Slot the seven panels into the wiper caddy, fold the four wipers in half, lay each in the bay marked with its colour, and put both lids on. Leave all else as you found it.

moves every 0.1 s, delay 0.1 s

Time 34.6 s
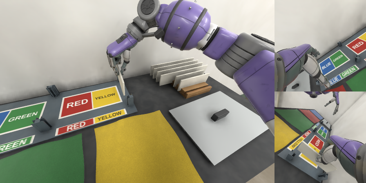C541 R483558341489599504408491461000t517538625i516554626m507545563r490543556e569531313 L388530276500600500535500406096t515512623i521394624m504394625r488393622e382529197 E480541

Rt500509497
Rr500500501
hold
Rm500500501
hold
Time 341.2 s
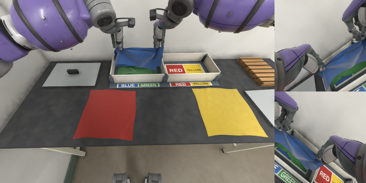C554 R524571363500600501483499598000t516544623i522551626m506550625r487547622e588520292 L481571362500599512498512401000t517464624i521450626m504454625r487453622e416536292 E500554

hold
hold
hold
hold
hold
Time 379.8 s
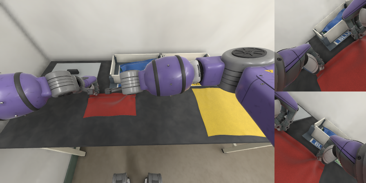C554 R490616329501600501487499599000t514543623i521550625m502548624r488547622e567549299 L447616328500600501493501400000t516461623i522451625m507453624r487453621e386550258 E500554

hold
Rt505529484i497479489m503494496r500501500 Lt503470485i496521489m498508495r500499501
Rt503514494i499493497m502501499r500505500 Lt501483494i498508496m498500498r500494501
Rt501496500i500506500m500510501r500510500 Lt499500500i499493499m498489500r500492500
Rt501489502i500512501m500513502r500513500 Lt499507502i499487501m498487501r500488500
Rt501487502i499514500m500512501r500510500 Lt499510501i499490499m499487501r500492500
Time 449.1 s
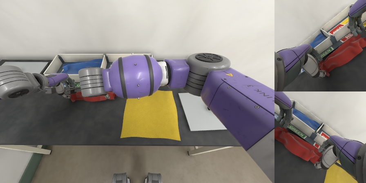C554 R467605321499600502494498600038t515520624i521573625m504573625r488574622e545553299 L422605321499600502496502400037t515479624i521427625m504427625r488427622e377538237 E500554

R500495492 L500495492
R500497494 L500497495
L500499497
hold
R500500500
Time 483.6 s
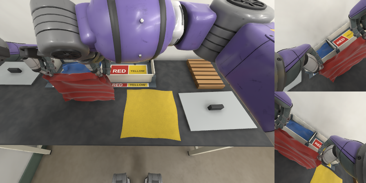C554 R468570318500600500497500600000t515545621i522557625m503555624r488552622e544527303 L423570318501600501496501400000t515458623i519444625m504448624r488450622e376530233 E500554

R510472513e511479498 L511473513501500500500
R512475513501499500500e511485498 L512475513501500501500
R514477513 L514478513
R516479513501500500500 L516480512501500500500
R519483512501500500500 L519484511501500500500
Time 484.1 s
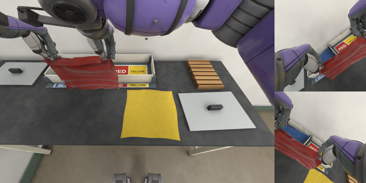C554 R474558325500600502496498600000t515545621i522557625m503555624r488552622e550519302 L430558326500600502496502400000t515458623i519444625m504448624r488450622e379536247 E500554

R522486511 L521486510
R525489510 L525489510501500500500
R527492509 L527492509
R529494509501500500500 L529495509501499500500
R529496509 L529497508
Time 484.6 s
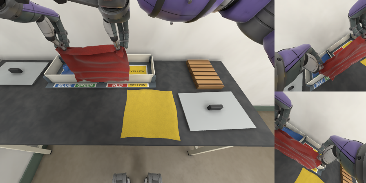C554 R486552331500600503496497600000t515545621i522557625m503555624r488552622e561517301 L441552331500600503496503400000t515458623i519444625m504448624r488450622e386539262 E500554

R531497509e530499493 L531497508
R531497509 L531497508
R530497508500499500500 L530497508501500500500
R528496508501499500500 L528496508e518496521
R525498507 L524497506
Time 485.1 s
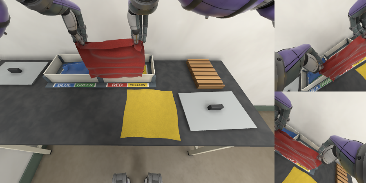C554 R502550335499600504495496600000t515545621i522557625m503555624r488552622e576517297 L457550335500600505497505400000t515458623i519444625m504448624r488450622e396540277 E500554

R520498506 L520498505
R514498504 L514499504
R510499502 L510499503
R505500501
hold
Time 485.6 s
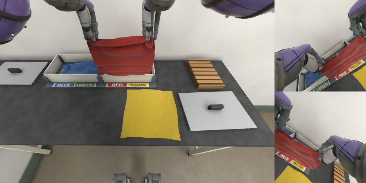C554 R510549337500600504495496600000t515545621i522557625m503555624r488552622e584518294 L465548337500600505497505400000t515458623i519444625m504448624r488450622e403538283 E500554

hold
hold
hold
hold
hold
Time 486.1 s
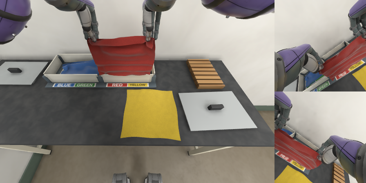C554 R510549337500600504495496600000t515545621i522557625m503555624r488552622e584518294 L465549337500600505497505400000t515458623i519444625m504448624r488450622e403538284 E500554

L500500500
hold
R500500502 L500501503
R500501505 L500501506
R500502509 L501502509
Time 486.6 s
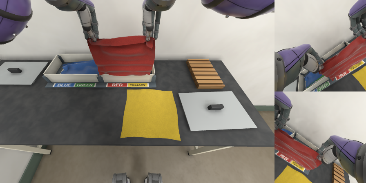C554 R510549338500600504495496600000t515545621i522557625m503555624r488552622e584518294 L465549338500600505497505400000t515458623i519444625m504448624r488450622e403538284 E500554

R500502513 L501502511
R500503516 L501503515
R500504518e496501502 L500504519
R500504520e496501502 L500504521
R500504521e496501502 L500504521
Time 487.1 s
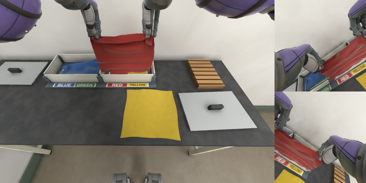C554 R510550346500600504495496600000t515545621i522557625m503555624r488552622e582519295 L465550345500600504497504400000t515458623i519444625m504448624r488450622e406539285 E500554

R501506520501500500500 L500505520501499500500
R501507518 L500506519
R500509514 L501508516
R500512511 L501511513
R500514508 L500513509
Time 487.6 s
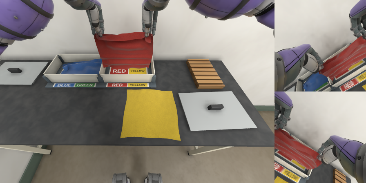C554 R510553354500600505495495600000t515545621i522557625m503555624r488552622e580521296 L465553354500600505498505400000t515458623i519444625m504448624r488450622e409540288 E500554

R500517506 L500516507
R500519503 L500518504
R500521501 L500521502
R500521500 L500521500
R500522500 L500522500
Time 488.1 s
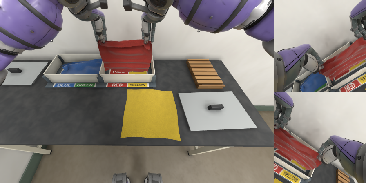C554 R510563357500600505495495600000t515545621i522557625m503555624r488552622e580526297 L465563357500600505498505400000t515458623i519444625m504448624r488450622e410544287 E500554

R500521501e501508500 L500521500
R500521502e501507500 L499522501e496508495
R500520503 L500521502
R500520504 L500520504
R500519507 L500520506
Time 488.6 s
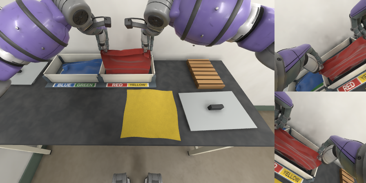C554 R510574358500600505495495600000t515545621i522557625m503555624r488552622e580530297 L465573358500600505498505400000t515458623i519444625m504448624r488450622e408549285 E500554

R500518510 L500519508
R501516512501500500500 L500517511501500500500
R500516513 L500517513
R500516514501500500500 L500517514
R500516515 L500515514501500500500
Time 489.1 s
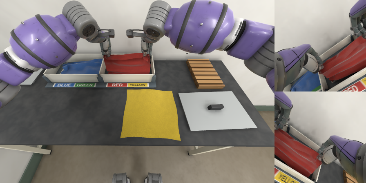C554 R510583363500600506495494600000t515545621i522557625m503555624r488552622e578536298 L465583363500600506498506400000t515458623i519444625m504448624r488450622e410553285 E500554

R501516515501500500500 L500516514
R500515515 L500516514501500500500
R500515515502500500500e492505502 L500516515502500500500
R500515515 L500515515
R500514515 L500515515t505469483
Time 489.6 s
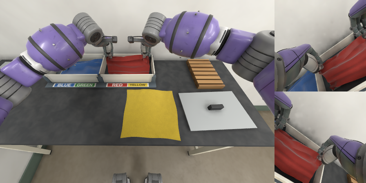C554 R510591371500600507495493600000t515546621i522557625m503555624r488552622e574540299 L465591371500600508498508400000t515458623i519444625m504448624r488450622e414556287 E500554

R500515515501500501500 L501515515501500500500
R500514516 L500514515502500500500r500501500
R500513515502500500500 L500514514
R500511512 L500512512
R500510509 L500509510501500500500
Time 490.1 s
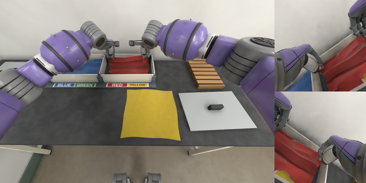C554 R510598378499600509495491599000t515546621i522557625m503555624r488552622e569543300 L465598378500600509498509400000t515457623i519444625m504448624r488451622e419559288 E500554

R501507507 L500506507
R500504505 L500504505
R500502502501500500500
hold
hold
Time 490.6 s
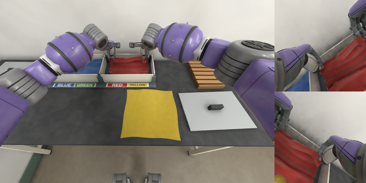C554 R510601382500599510495490599000t515546621i522557625m503555624r488552622e566545300 L466601381500600510498510401000t515457623i519444625m504448624r488451622e422559290 E500554

hold
hold
R500500499 L500501498
R500500497499500500500 L500501497
R500501494 L500501494499500500500
R500502492499500500500 L500501492
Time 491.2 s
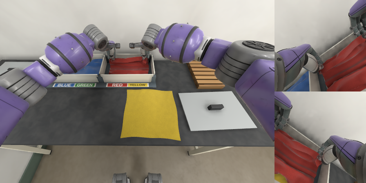C554 R510601381500600509495491599000t515546621i522557625m503555624r488552622e566545300 L465601380500600510498510401000t515457623i519444625m504448624r488451622e422560289 E500554

R500503490498501500500 L500503490498501500500e492499497
R499503488e506498499 L499503488498501500500
R499503488498500500500 L499504488498500500500
R500504489498500500500 L500504488498500500500
R500507491497500500500 L500507491498500500500
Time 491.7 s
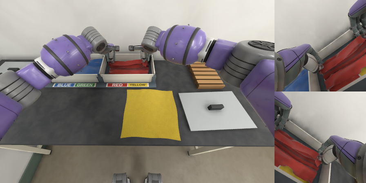C554 R510602375500600507495493600000t515546621i522557625m503555624r488552622e569545299 L465603375500600507497507400000t515457623i519444625m504448624r488451622e418560287 E500554

R500509494 L500509494498500500500
R500511497498500500500 L500511497498500500500
R500513498 L500512499
R500512500499500500500 L500512500499500500500
R500509500 L500510500
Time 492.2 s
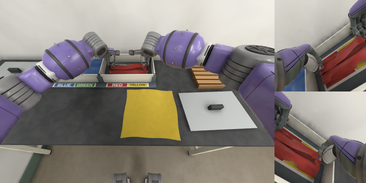C554 R510607373500600504495496600000t515546621i522557625m503555624r488552622e570547299 L465607372500600504497504400000t515457623i519444625m504448624r488451622e418562286 E500554

R500506501 L500507500
R500505500 L500505500
hold
hold
hold
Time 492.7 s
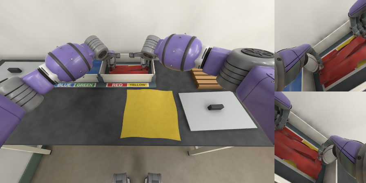C554 R510610373500600503495497600000t515546621i522557625m503555624r488552622e569549298 L465611372500600504497504400000t515457623i519444625m504448624r488451622e418563286 E500554

R500502501499500500500 L500501501499500500500
R500504502498500500500 L500503502
R499506502498500500500 L500506502498500500500
R500507502498500500500 L500507502498500500500
R500507502498500500500 L500506502498500500500
R500505502 L500505502498500500500
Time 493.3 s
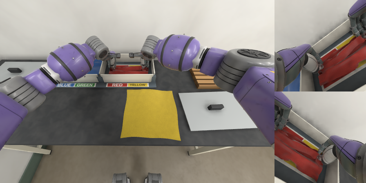C554 R510613373500600501495499600000t515546621i522557625m503555624r488552622e567550298 L465613373500600501497501400000t515457623i519444625m504448624r488451622e420563286 E500554

R500503501
hold
hold
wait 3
R500501500 L500501500
R500502500 L500503500
